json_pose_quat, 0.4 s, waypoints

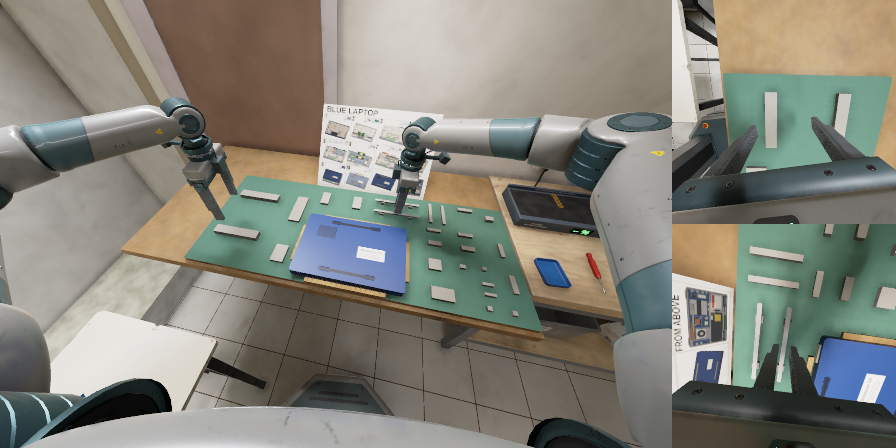R 692 -165 58, 0 0 -100, -99 15 0, 20. L 606 381 119, 0 0 -100, 100 3 0, 100. Base. Camera 134 7 601, 65 5 -76, 8 -100 0
{"right": {"position": [0.692, -0.165, 0.058], "rotation": [0.001, 0.654, -0.757, -0.001], "gripper": 0.020}, "left": {"position": [0.606, 0.381, 0.119], "rotation": [0.001, -0.697, -0.717, -0.001], "gripper": 0.100}, "base": [0.000, 0.000, 0.000]}

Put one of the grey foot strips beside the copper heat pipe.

{"right": {"position": [0.692, -0.164, 0.034]}, "left": {"position": [0.605, 0.381, 0.119], "rotation": [0.002, -0.697, -0.717, -0.001]}}
